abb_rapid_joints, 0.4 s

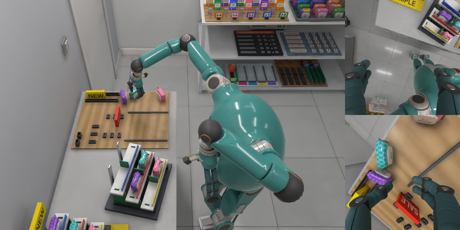R joints 57 100 -66 95 90 -68 -108, 404 -575 132, 11 -17 -98, -51 84 -21, 39, tips 0 -28 145, 12 27 146, -12 28 147. L joints 169 90 -119 101 -45 115 -48, 279 323 522, 0 0 -100, 0 -100 0, 126, tips 0 75 145, 12 -74 147, -12 -74 147. Torso joints 486. Base. Camera 544 954 1543, -16 -67 -73, -97 25 -1
T_ROB_R: MoveAbsJ [57.5,99.8,-66.0,94.7,89.6,-67.7,-108.1], vmax, fine, tool0;
T_ROB_R: g_MoveTo 38.9;
T_ROB_R: Set_thumb [0.0,-28.4,145.3];
T_ROB_R: Set_index [11.5,27.3,146.2];
T_ROB_R: Set_middle [-11.5,27.7,146.7];
T_ROB_L: MoveAbsJ [169.0,90.0,-118.9,100.8,-45.0,115.0,-47.8], vmax, fine, tool0;
T_ROB_L: g_MoveTo 126.1;
T_ROB_L: Set_thumb [0.0,75.1,145.4];
T_ROB_L: Set_index [11.5,-74.1,146.5];
T_ROB_L: Set_middle [-11.5,-74.1,146.5];
Set_torso [486.1];
Set_base [0.0,0.0,0.0];

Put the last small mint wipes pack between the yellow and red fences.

T_ROB_R: MoveAbsJ [51.6,99.4,-67.4,81.6,93.2,-60.5,-118.0], vmax, fine, tool0;
T_ROB_R: g_MoveTo 38.7;
T_ROB_R: Set_thumb [0.0,-28.5,145.3];
T_ROB_R: Set_index [11.5,27.4,146.1];
T_ROB_R: Set_middle [-11.5,27.3,146.6];
